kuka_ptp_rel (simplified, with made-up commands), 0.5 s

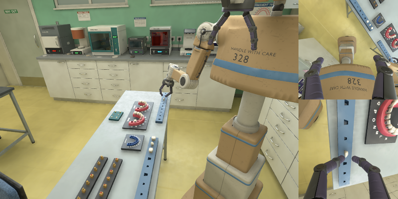R joints 11 8 111 96 23 -92 -83, -20 -634 69, 17 -21 -96, 59 -76 27, 17, tips 0 -17 146, 0 17 147. L joints 163 -18 -125 75 -21 80 -54, 281 -43 575, 0 0 -100, 0 -100 0, 126, tips 0 75 146, 0 -74 147. Torso joints 698. Base. Camera 880 218 679, -58 -67 -46, -75 67 -3

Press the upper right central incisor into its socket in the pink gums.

R: PTP_REL {A1 1.58, A2 0.45, A3 2.47, A4 -4.14, A5 -1.14, A6 5.06, A7 -1.27}
R: GRIP(17.7)
